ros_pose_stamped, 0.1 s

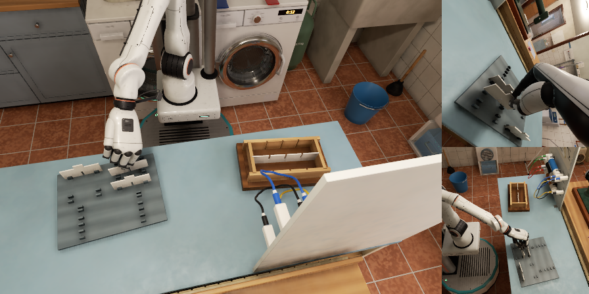R 534 -199 896, 14 -40 -91, 98 21 6, 0, tips 21 57 176, 23 77 178, 9 62 91, -14 59 82, -30 56 78. Camera 1043 23 1733, -54 11 -84, 13 99 5
pose: {position: {x: 0.5345, y: -0.1992, z: 0.8963}, orientation: {x: 0.619, y: 0.755, z: -0.114, w: 0.185}}
gripper: {position: 0.0000}
thumb: {thumb_x: 0.0211, thumb_y: 0.0573, thumb_z: 0.1759}
index: {index_x: 0.0232, index_y: 0.0766, index_z: 0.1780}
middle: {middle_x: 0.0091, middle_y: 0.0623, middle_z: 0.0906}
ring: {ring_x: -0.0137, ring_y: 0.0586, ring_z: 0.0819}
little: {little_x: -0.0300, little_y: 0.0563, little_z: 0.0780}

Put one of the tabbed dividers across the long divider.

pose: {position: {x: 0.5352, y: -0.1982, z: 0.9343}, orientation: {x: 0.619, y: 0.755, z: -0.115, w: 0.184}}
thumb: {thumb_x: 0.0232, thumb_y: 0.0733, thumb_z: 0.1701}
index: {index_x: 0.0260, index_y: 0.0605, index_z: 0.1719}
middle: {middle_x: 0.0091, middle_y: 0.0621, middle_z: 0.0904}
ring: {ring_x: -0.0139, ring_y: 0.0586, ring_z: 0.0817}
little: {little_x: -0.0292, little_y: 0.0563, little_z: 0.0786}
